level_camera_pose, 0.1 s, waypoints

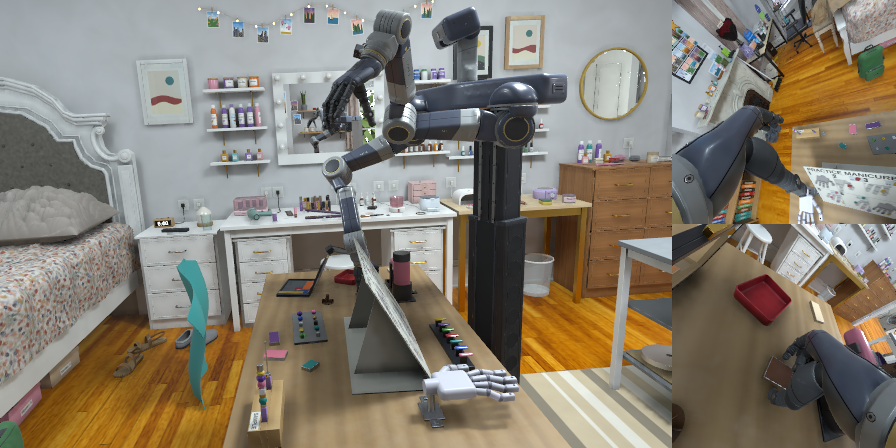R 71 578 1529, 0 100 0, 35 0 94, 35, tips 15 13 124, 15 81 125, 6 44 74, -10 40 66, -22 39 59. L 33 -6 1039, 0 100 0, 87 0 50, 96, tips 15 12 123, 21 -106 124, 4 -106 125, -13 -107 122, -28 -104 102. Base. Camera 595, -1 21 98, 100 5 0
R518644632500600500535500594035t500500500i500500500m500500500r500500500l500500500 L508498510500600500587500550096t500500500i500500500m500500500r500500500l500500500 B500500500

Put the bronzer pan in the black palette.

R518645632500600500536500593034t500502500i500498500 B501500500
